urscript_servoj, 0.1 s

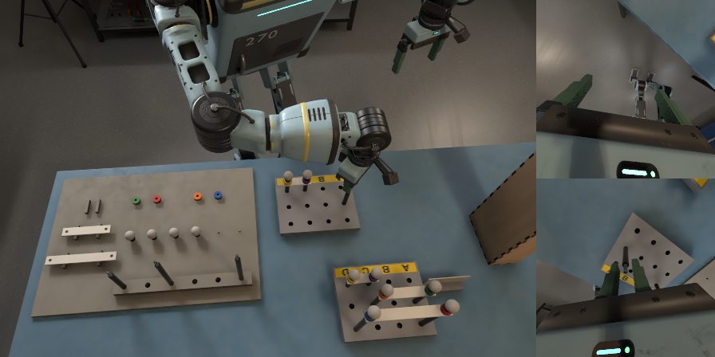R joints 108 10 -87 78 82 -90 43, 539 -10 124, 0 0 -100, 41 -91 0, 23. L joints 115 74 -76 140 -81 98 -114, 332 300 229, 0 0 -100, 0 -100 0, 110. Torso joints 411. Base. Camera 881 -406 923, -47 23 -85, 44 90 0
servoj([1.8908, 0.1774, -1.5239, 1.3529, 1.4310, -1.5656, 0.7508]) # right
rq_move(203) # right
servoj([2.0086, 1.2971, -1.3315, 2.4354, -1.4067, 1.7157, -1.9914]) # left
rq_move(0) # left
set_torso([0.411])
set_base([0.000, 0.000, 0.0000])

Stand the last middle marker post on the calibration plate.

servoj([1.9595, 0.2103, -1.4993, 1.3906, 1.4919, -1.6174, 0.7535]) # right
rq_move(182) # right
servoj([2.0064, 1.2957, -1.3335, 2.4354, -1.4090, 1.7145, -1.9901]) # left
